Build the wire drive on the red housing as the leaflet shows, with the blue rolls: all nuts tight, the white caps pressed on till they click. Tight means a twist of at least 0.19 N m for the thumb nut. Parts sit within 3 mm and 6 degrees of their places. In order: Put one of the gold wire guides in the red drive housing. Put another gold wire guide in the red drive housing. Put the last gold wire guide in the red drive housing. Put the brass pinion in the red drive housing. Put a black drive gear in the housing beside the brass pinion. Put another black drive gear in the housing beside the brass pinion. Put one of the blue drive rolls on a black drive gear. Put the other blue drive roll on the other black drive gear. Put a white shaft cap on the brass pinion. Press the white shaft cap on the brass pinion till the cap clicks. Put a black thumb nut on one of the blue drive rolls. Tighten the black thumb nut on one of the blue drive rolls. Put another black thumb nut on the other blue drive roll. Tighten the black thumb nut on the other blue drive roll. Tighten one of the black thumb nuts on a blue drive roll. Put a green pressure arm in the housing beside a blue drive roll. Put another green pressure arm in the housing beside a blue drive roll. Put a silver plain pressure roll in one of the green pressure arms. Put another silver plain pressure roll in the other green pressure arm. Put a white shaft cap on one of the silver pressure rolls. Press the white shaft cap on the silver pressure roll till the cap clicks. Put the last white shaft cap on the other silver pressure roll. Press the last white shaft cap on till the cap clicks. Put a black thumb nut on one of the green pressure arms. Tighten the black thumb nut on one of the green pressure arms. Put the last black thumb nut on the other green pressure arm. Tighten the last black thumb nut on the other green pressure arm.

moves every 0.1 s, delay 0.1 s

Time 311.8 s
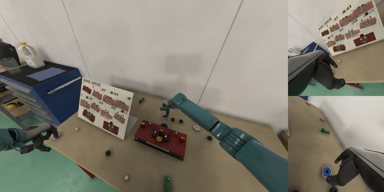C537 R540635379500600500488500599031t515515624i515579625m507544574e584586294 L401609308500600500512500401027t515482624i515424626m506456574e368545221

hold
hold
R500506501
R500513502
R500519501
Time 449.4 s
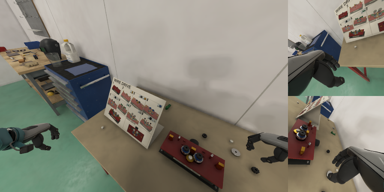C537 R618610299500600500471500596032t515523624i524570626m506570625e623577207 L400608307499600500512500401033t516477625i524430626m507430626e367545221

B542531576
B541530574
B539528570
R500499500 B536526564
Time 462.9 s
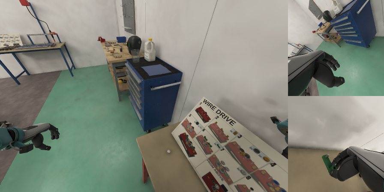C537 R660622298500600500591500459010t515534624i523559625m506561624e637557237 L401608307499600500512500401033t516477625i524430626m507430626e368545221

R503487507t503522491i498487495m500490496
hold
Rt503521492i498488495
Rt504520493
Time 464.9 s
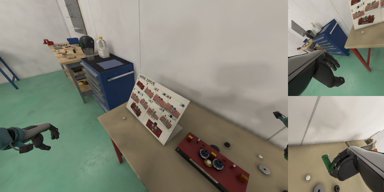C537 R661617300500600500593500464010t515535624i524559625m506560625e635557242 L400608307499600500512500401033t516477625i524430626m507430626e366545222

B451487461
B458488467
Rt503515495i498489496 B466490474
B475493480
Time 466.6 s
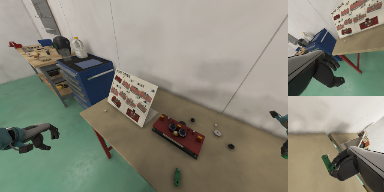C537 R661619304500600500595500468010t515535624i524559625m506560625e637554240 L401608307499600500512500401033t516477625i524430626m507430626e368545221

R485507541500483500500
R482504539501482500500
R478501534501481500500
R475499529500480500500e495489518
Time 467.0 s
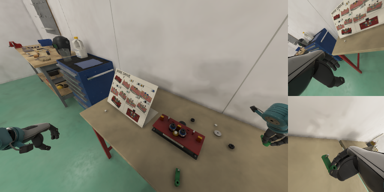C537 R655622320500600500600500491010t515535624i524559625m506560625e636541257 L401608307499600500512500401033t516477625i524430626m507430626e368545221

R473497524500480501500
R472495521500481501500
R471494517501481500500t502515495m500495498
R471494514501481500500
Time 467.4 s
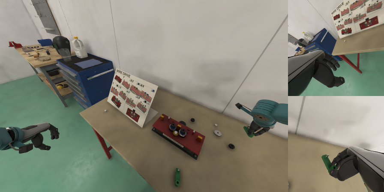C537 R644620330500600499598500519010t515535624i524559625m506560625e633537263 L401608307499600500512500401033t516477625i524430626m507430626e368545221

R471494511500481500500
R470494509500481500500
R469494507500481500500
R469494506500481501500
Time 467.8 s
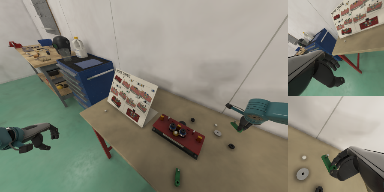C537 R632618335501600500589500545010t515535624i524559625m506560625e633535264 L401608307499600500512500401033t516477625i524430626m507430626e368545221

R470494505500481501500
R469495503500481501500
R469495502500480500500
R468495502501480500500
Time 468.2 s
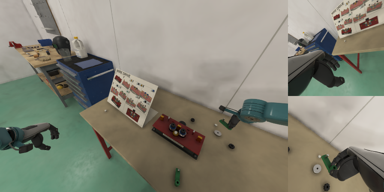C537 R619616337500600499573500568010t515535624i524559625m506561625e633534263 L401608307499600500512500401033t516477625i524430626m507430626e368545221

R467495501500481500500
R466495500500481501500
R465495500500481501500
R463496499500481500500e497497507
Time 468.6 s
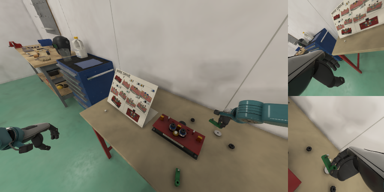C537 R605614337501600500551500586010t515535624i524559625m506561625e633533264 L401608307499600500512500401033t516477625i524430626m507430626e368545221

R461497497500481500500e495495510
R459497496500481501500e494492511
R456498496500481501500i497488495e490488517
R455500495500483501500e486490522
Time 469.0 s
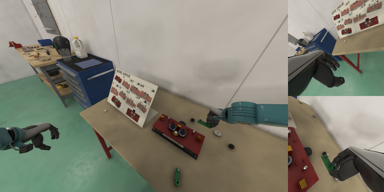C537 R589612336501600500526500597010t515535624i524559625m506561625e630531268 L401608307499600500512500401033t516477625i524430626m507430626e368545221

R462502495500487500500e487493521
R473505496500492500500
R486509497500496501500
R495511499t503516494
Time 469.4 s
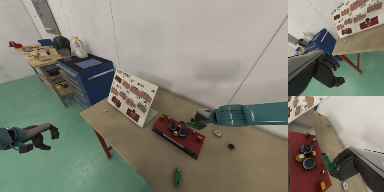C537 R573613334501600500507500600010t514534624i523559625m506560625e625528277 L401608307499600500512500401033t516477625i524430626m507430626e368545221

R500508500
R500504500e496497504
Rt504517494i498488495e495493504
Ri498487495m500494498
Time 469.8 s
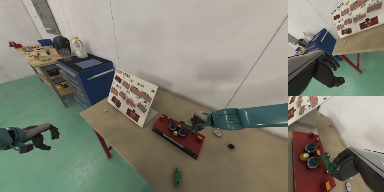C537 R572617334500600500506500600010t514534624i523559625m506560625e624528279 L401608307499600500512500401033t516477625i524430626m507430626e368545221

Rt504518494
hold
Rt503512496i498490496m500497499
Rt503511497
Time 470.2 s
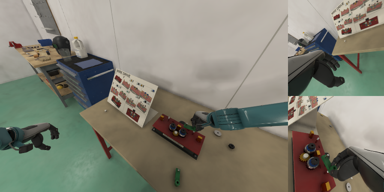C537 R572616334500600500506500600010t514535624i524559625m506561625e623527279 L401608307499600500512500401033t516477625i524430626m507430626e368545221

Ri498491497
hold
hold
R500500500501503501500
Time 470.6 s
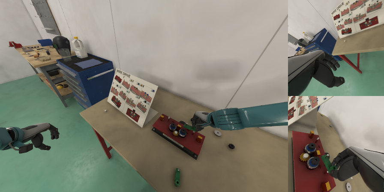C537 R572616334500600500506500600011t514534624i524559625m506561625e623527279 L401608307499600500512500401033t516477625i524430626m507430626e368545221

R500501500501505502500t503511497m501497499
R501501500502507502500t503510497
R501501501502507502500m500498499
R500500501502507502500i498492497e497499504
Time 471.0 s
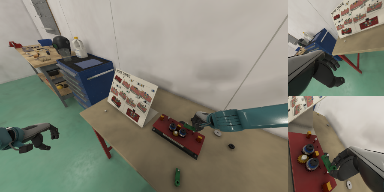C537 R572617334498600502514498599011t515534624i524559625m506561625e623528279 L401608307499600500512500401033t516477625i524430626m507430626e368545221

R500500500502507502500
Re496495504
R500502500
R500504501
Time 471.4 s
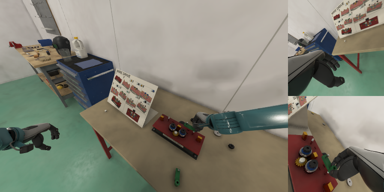C537 R572617334496600505521496598011t515534624i523559625m506561625e622528281 L401608307499600500512500401033t516477625i524430626m507430626e368545221

R500507500
R500510500e493501508
R500512500e494500508
R500509500e495502506
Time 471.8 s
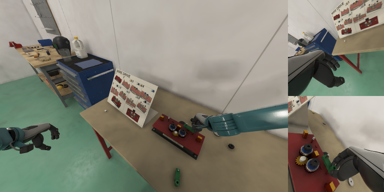C537 R572621334496600504521497598011t515534624i523559625m506561625e621528283 L401608307499600500512500401033t516477625i524430626m507430626e368545221

hold
hold
hold
hold
R500506500500499500500e495500505
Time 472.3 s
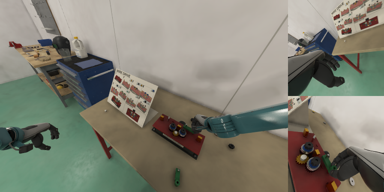C537 R572622334496600504521496598011t515534624i523559625m506561625e619528284 L401608307499600500512500401033t516477625i524430626m507430626e368545221

R500511500e492498509
R500513500500499500500e491500510
R500511500500499500500e493501508
R500508500
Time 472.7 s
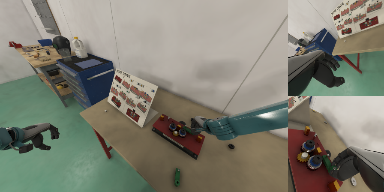C537 R572626334496600504520496598011t515534624i523559625m506561625e617528287 L401608307499600500512500401033t516477625i524430626m507430626e368545221

Rt503515495i499491497m500496499
Rt503519493i499490496m500495498
R500505499t503522492i498489496m500494498
Ri498489496
R500503499
R501501500
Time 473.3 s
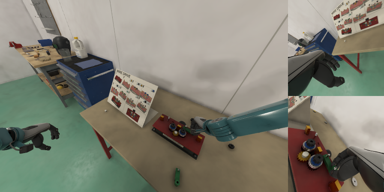C537 R572627335496600505519496598010t514533624i523557624m506560625e616528288 L401608307500600500512500401033t516477625i524430626m507430626e368545221

R500500500499498500500
R500501500499497500500t503520493i498489496
R500501500500496500500t503516494i498490496m500495498
R500500500500496500500t503514495i498491496m500496498
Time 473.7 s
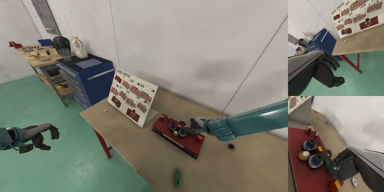C537 R572627334496600504517497598010t515534624i524558625m506561625e616527287 L401608307499600500512500401033t516477625i524430626m507430626e368545221

R500500500500496500500m500496499
R500500500500496500500t502510497i499492497m501497499
R500501500500499500500t501511496
R500501500500502500500t501512496i498491497
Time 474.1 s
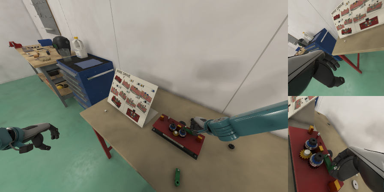C537 R572627334496600504511497599011t516534624i524558625m506561625e617527286 L401608307499600500512500401033t516477625i524430626m507430626e368545221

R500502500500504500500
R499502500500504500500t501513496m499496499
hold
Rm500495498
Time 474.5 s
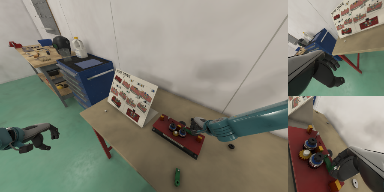C537 R572628334496600504516497599011t515534624i523558625m507561625e617528287 L401608307499600500512500401033t516477625i524430626m507430626e368545221

hold
hold
Rt501507498i499496498m500498499
Rt500501500i500501500m499500500
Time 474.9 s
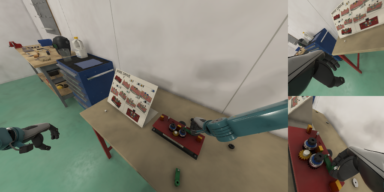C537 R572628334496600504516497599011t515533624i523558625m507561625e616528288 L401608307499600500512500401033t516477625i524430626m507430626e368545221

Rt500499500m499501500
R500498500t500498500i500501500m500502500
R500492500t500498500i500502500m500502500
R500485499t500498500i500503500m500503500
R501475499t500498500i500503500
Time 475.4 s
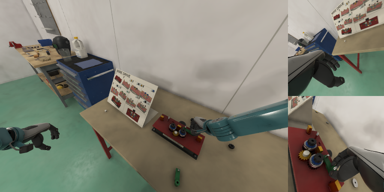C537 R572626334496600504516497599016t515531624i523560625m506563626e617527287 L401608307499600500512500401033t516477625i524430626m507430626e368545221

R500467500i500503500m500502500e501475488
R500463501t500498500i500503500
R500464500
R500471500
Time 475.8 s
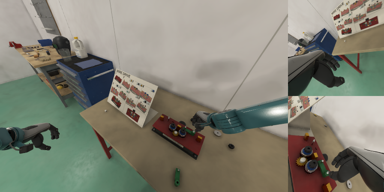C537 R572614334496600504516496599021t515529624i523564625m506566626e618518282 L401608307500600500512500401033t516477625i524430626m507430626e368545221

R500481500t501499500
R500491500
R500497500
hold
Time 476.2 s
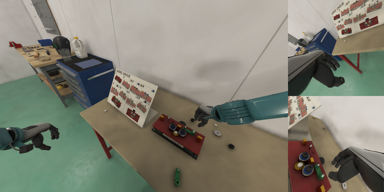C537 R572605334496600504516496599023t515528624i524565625m506566626e619512277 L401608307500600500512500401033t516477625i524430626m507430626e368545221

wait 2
R503500500500500499500
R509499498499500498500
R515498496498500496500e506500491
R520498494498500494500e510503487
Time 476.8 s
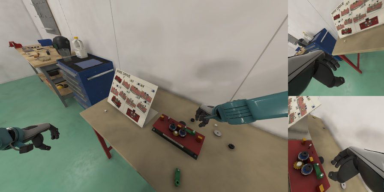C537 R574605334497600504516497599023t515528624i524565625m506566626e619512277 L401608307500600500512500401033t516477625i524430626m507430626e368545221

R524499491496500493500e512504484
R527500488495499493500e513505481
R527501484493497493500e514506478
R526503480491496493500e516510476
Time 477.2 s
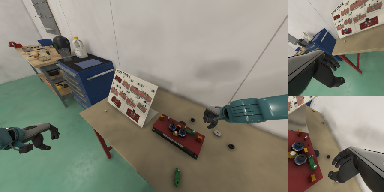C537 R584604330506600499515500599023t515528624i524565625m506566626e624513270 L401608307500600500512500401033t516477625i524430626m507430626e368545221

R523506476489494493500e517517476
R518509474488491495500e516520476
R511512471486488497500e515523477
R502513469485484500500e513527479
